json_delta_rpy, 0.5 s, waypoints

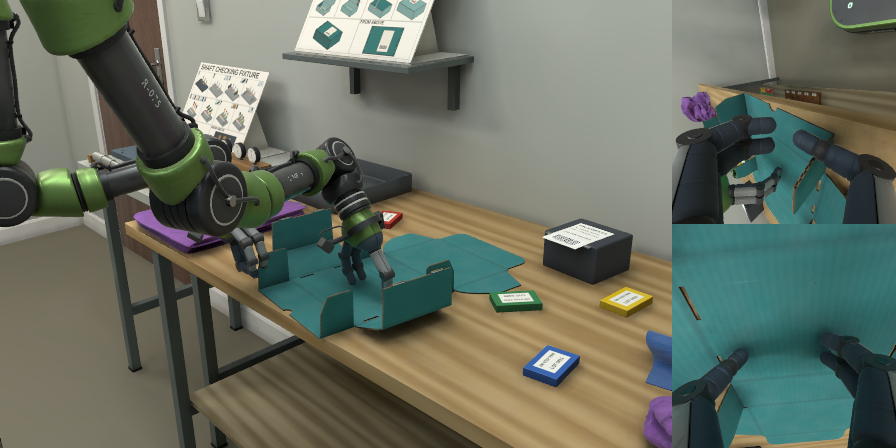R 582 -42 21, 17 3 -98, -1 100 3, 79, tips 0 -49 145, 12 47 147, -12 47 147. L 407 66 51, 10 -72 -69, 10 70 -71, 16, tips 0 17 129, 12 -16 130, -12 -16 130. Base. Camera -68 -1004 575, 48 80 -35, 85 -53 -4

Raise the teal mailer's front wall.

{"right": {"position": {"x": -1.3, "y": -1.2, "z": -13.9}, "rotation": {"roll": 0.3, "pitch": 0.1, "yaw": 0.1}, "thumb": {"thumb_x": 0.0, "thumb_y": 0.4, "thumb_z": 0.4}, "index": {"index_x": 0.0, "index_y": 0.0, "index_z": 0.2}, "middle": {"middle_x": 0.0, "middle_y": -0.1, "middle_z": 0.1}}, "left": {"position": {"x": 11.0, "y": -0.3, "z": 4.5}, "rotation": {"roll": -0.2, "pitch": -0.2, "yaw": 0.0}, "thumb": {"thumb_x": 0.0, "thumb_y": -0.3, "thumb_z": -0.1}, "index": {"index_x": 0.0, "index_y": 0.4, "index_z": -0.1}, "middle": {"middle_x": 0.0, "middle_y": 0.4, "middle_z": -0.1}}, "base": {"forward": -0.2, "left": 0.0, "turn_left": 0.0}}
